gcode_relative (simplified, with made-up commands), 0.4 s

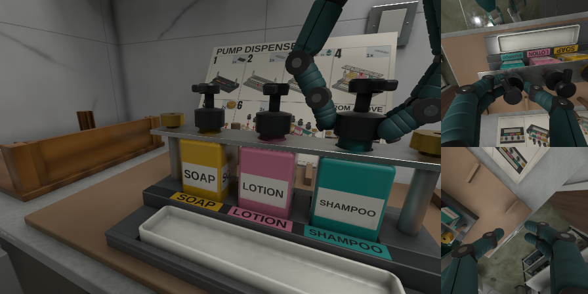R 456 -287 186, 1 0 -100, 41 -91 0, 33, tips 0 -26 145, 12 24 146, -12 24 147. L 370 -93 141, 1 -1 -100, 52 86 0, 25, tips 0 21 145, 12 -22 147, -12 -21 147. Base. Head 4 17. Camera 201 6 165, 95 6 -30, 6 -100 0

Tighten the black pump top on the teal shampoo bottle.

T2 G91 G1 X0.2 Y-1.0 Z-0.1 A-0.1 B0.1 C-49.9 S9.9
T2 M100 (thumb) 0.0 -2.3 -1.1
T2 M100 (index) 0.0 1.4 -0.7
T2 M100 (middle) 0.0 1.1 -0.8
